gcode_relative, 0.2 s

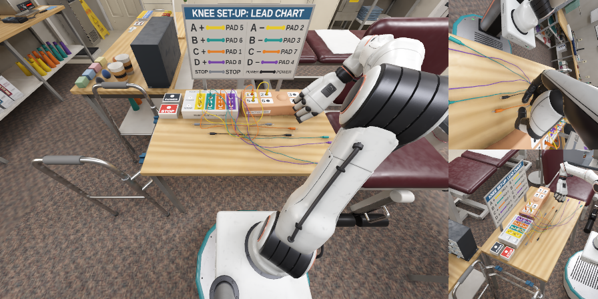R 562 -192 126, 42 14 -90, -67 72 -20, 3, tips 24 49 155, 26 84 156, 9 62 105, -14 57 94, -30 55 84. Base. Head 0 54. Camera 14 155 625, 58 0 -81, 0 -100 0

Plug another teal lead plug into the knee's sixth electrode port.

G91 G1 X-26.3 Y-16.2 Z-2.1 A-5.2 B4.9 C2.8 S2.7
